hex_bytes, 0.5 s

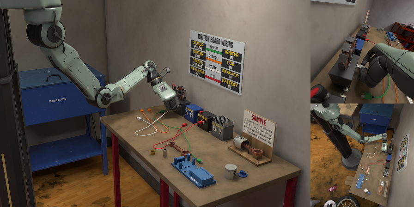R 104 702 1799, 33 94 12, 40 -3 -92, 0, tips 22 43 128, 25 71 130, 8 54 76, -13 52 67. Base. Camera 734, 0 35 94, 100 0 0

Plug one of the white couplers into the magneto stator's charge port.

819803808800800800FFF8008008008017F47F4800800800800800800800800800
